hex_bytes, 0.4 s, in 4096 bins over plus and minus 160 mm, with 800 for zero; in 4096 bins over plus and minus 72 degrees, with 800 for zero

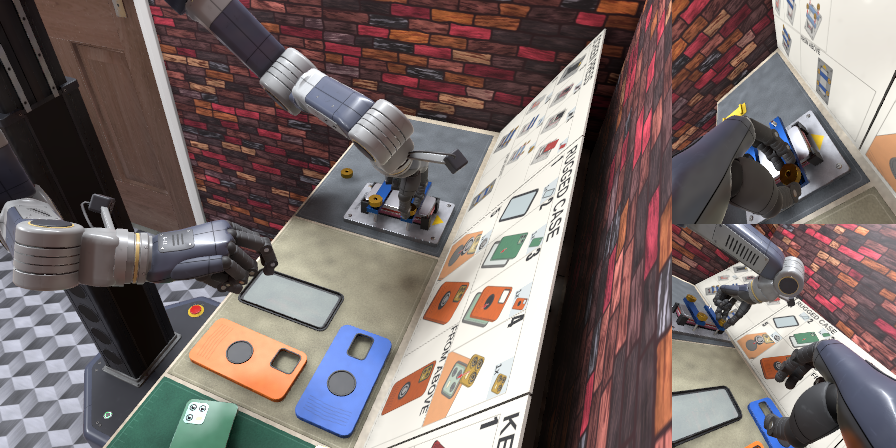R -132 493 468, 51 85 15, 81 -53 24, 37, tips 15 20 125, 24 73 125, 6 73 125, -10 40 66, -21 39 59. L 111 567 696, 0 100 0, -43 0 -90, 20, tips 16 -29 125, 24 -63 125, 7 -64 125, -10 -40 65, -21 -39 59. Base. Camera 635, -2 66 75, 100 3 0

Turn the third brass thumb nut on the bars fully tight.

7FA7FE8018008008009CE80080080080080080080080080080080080080080080080E7FC8027FE800AC6F7880478E7D37F78457E47FC83F7EE8008007E58047F87E2800800800
